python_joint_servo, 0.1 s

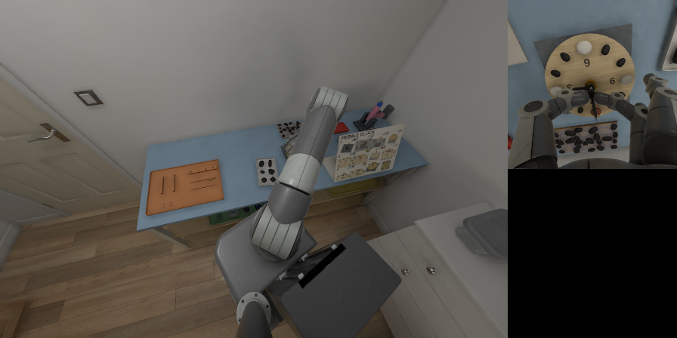R joints 60 63 6 71 -20 55 -125, 435 -552 89, 2 4 -100, 55 83 4, 7, tips 0 -18 158, 30 95 176, 0 12 160, -30 95 176. Torso joints 883. Base. Head -34 57. Camera -2 117 940, 46 -31 -83, -56 -83 0
arm.servo_j([1.055, 1.101, 0.112, 1.240, -0.343, 0.964, -2.188])
arm.gripper.move(0.007)
arm.move_thumb(0.000, -0.018, 0.158)
arm.move_index(0.030, 0.095, 0.176)
arm.move_middle(0.000, 0.012, 0.160)
arm.move_ring(-0.030, 0.095, 0.176)
torso.move(0.883)
base.move(0.000, 0.000, 0.000)
head.move(-0.592, 0.988)

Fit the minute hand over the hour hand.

arm.servo_j([1.052, 1.100, 0.110, 1.248, -0.341, 0.946, -2.179])
arm.gripper.move(0.000)
arm.move_thumb(0.000, -0.012, 0.155)
arm.move_index(0.030, 0.095, 0.177)
arm.move_middle(0.000, 0.004, 0.156)
head.move(-0.590, 0.987)
